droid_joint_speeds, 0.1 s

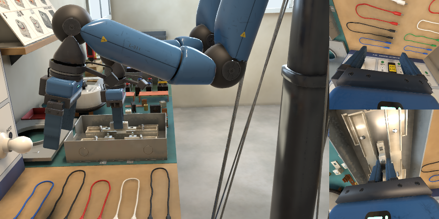R joints -26 10 85 0 -94 27, 453 -30 80, 0 0 -100, 0 100 0, 15. L joints 11 10 106 0 -101 -11, 526 305 202, 24 5 -97, -1 100 5, 94. Torso joints 845. Base. Camera 303 926 475, 0 -94 -35, -100 1 -3

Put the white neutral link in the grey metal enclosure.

[0.01, -0.01, -0.05, 0.00, 0.06, -0.01, 1.00, 0.00, 0.00, 0.00, 0.00, 0.00, 0.00, 0.00, 0.000, 0.000, 0.000, 0.00]
